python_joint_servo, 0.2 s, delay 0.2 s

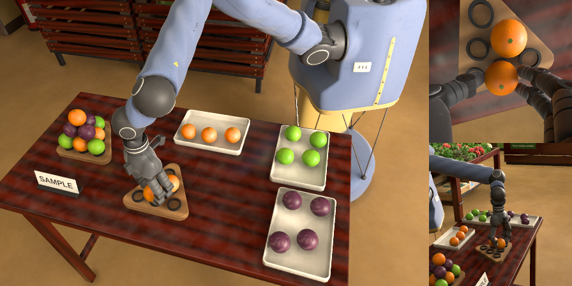R joints -18 133 -11 75 -68 47 45, 609 -888 77, 0 0 -100, 74 67 0, 46, tips 0 -35 176, 15 34 178, -15 33 178. Torso joints 338. Base. Camera 1162 -739 833, -68 5 -73, 13 99 -6
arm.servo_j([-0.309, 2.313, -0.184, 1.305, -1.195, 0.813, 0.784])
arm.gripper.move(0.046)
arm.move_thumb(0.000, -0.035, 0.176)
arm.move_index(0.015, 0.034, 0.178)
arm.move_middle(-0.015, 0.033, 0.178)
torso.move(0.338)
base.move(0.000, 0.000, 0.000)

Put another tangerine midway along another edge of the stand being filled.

arm.servo_j([-0.306, 2.295, -0.178, 1.324, -1.183, 0.787, 0.801])
arm.gripper.move(0.031)
arm.move_thumb(0.000, -0.028, 0.174)
arm.move_index(0.015, 0.029, 0.177)
arm.move_middle(-0.015, 0.027, 0.177)
